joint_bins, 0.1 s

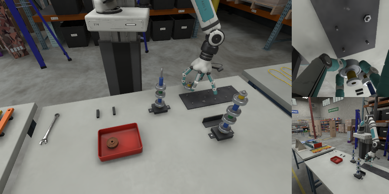R joints -67 58 88 -21 44 136, 330 480 71, 17 -22 -96, 58 -76 28, 50, tips 0 5 138, 112 -36 129, 29 37 148, -29 37 147, -111 -36 129. Torso joints 767. Base. Camera 999 274 575, -74 -6 -67, -7 100 -1

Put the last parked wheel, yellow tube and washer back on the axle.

132 117 137 128 129 124 56 128 128 128 128 128 128 128 128 128 128 128 128 128 128 128 128 128 128 128
